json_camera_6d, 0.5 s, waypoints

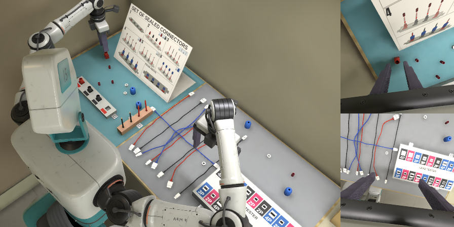R 140 141 1185, 0 58 81, 74 55 -39, 128. L -315 -321 1712, 0 59 81, 45 72 -53, 37. Base. Camera 1278, 0 -59 -81
{"right": {"position": [0.140, 0.141, 1.185], "rotation": [0.674, -0.599, 0.432, 0.739, 0.547, -0.394], "gripper": 0.128}, "left": {"position": [-0.315, -0.321, 1.712], "rotation": [0.891, -0.370, 0.264, 0.454, 0.719, -0.526], "gripper": 0.037}, "base": [0.000, 0.000, 0.000]}

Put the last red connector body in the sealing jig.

{"right": {"position": [0.140, 0.141, 1.185], "rotation": [0.674, -0.598, 0.433, 0.739, 0.548, -0.393], "gripper": 0.128}, "left": {"position": [-0.314, -0.292, 1.756], "rotation": [0.890, -0.368, 0.268, 0.455, 0.725, -0.517], "gripper": 0.037}, "base": [0.000, 0.000, 0.000]}
